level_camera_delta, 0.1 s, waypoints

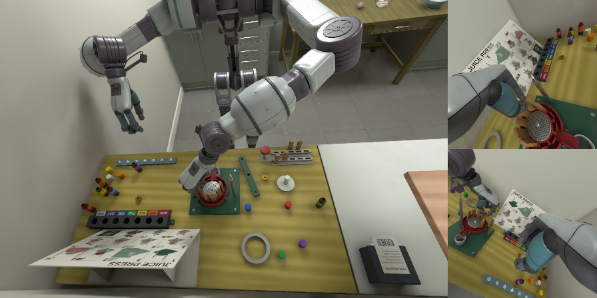R -395 539 514, 0 100 -3, -2 -3 -100, 41, tips 21 27 153, 34 89 154, 9 88 155. L -189 713 312, 0 100 -1, 74 1 68, 0, tips 21 -47 153, 24 -69 154, 9 -55 79. Base. Camera 899, -10 82 56, 99 13 0

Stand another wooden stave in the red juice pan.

R500500500501500500499t500500500i500500500m500500500 L500506500t501488496i502512496m500500500 B500501500
